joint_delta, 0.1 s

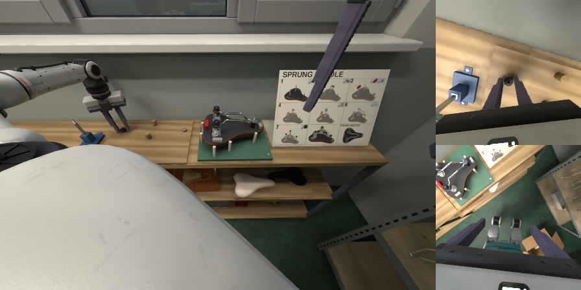R joints 138 7 -99 78 -43 99 -110, 372 10 352, 0 0 -100, 0 -100 0, 128. L joints 80 105 -91 70 96 -81 32, 222 733 27, -1 0 -100, 92 -39 -1, 30. Torso joints 277. Base. Camera 130 53 466, 51 46 -73, 67 -75 0

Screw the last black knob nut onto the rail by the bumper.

L499499496499503506499470
